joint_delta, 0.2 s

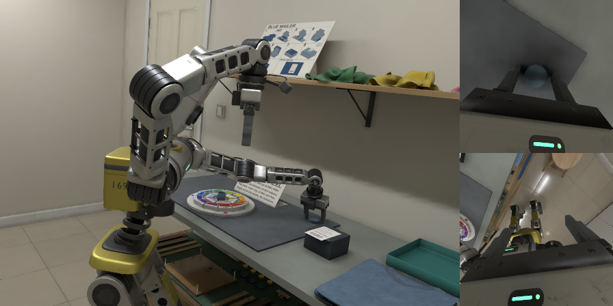R joints -8 144 54 95 -28 108 -132, 283 -189 450, 0 0 -100, 0 -100 0, 110. L joints 68 32 -52 43 -139 83 62, 623 425 25, 18 29 -94, 84 -54 0, 63. Torso joints 383. Base. Camera 272 -1117 598, -3 98 -20, 99 5 9

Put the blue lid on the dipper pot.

L500500500500500500500460 B500500500
